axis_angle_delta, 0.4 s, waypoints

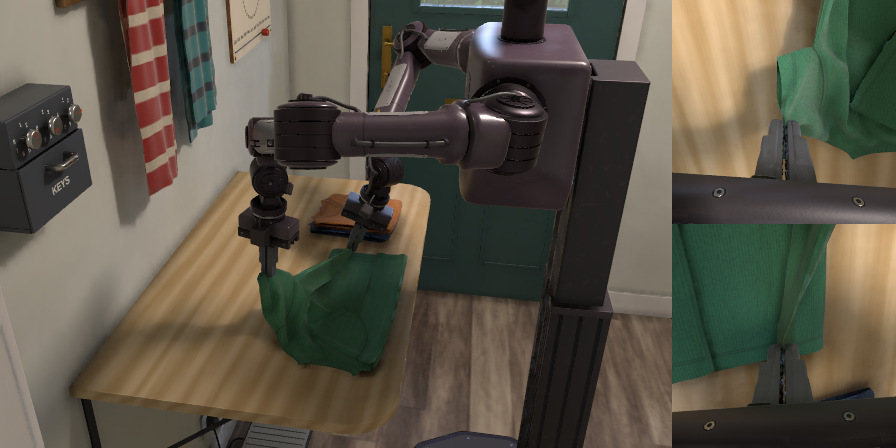R 374 -196 36, 34 -1 -94, 94 0 34, 2. L 498 93 129, 5 0 -100, -97 23 -5, 2. Base. Camera 146 1223 861, 16 -87 -47, -98 -18 0

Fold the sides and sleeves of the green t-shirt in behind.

right position: 0.1 0.0 0.0; rotation: 0.59 0.81 -0.06 0.6; gripper: 0.2
left position: -3.1 0.4 1.0; rotation: -0.01 -0.56 0.83 7.0; gripper: 0.2
base: 0.0 0.0 0.0
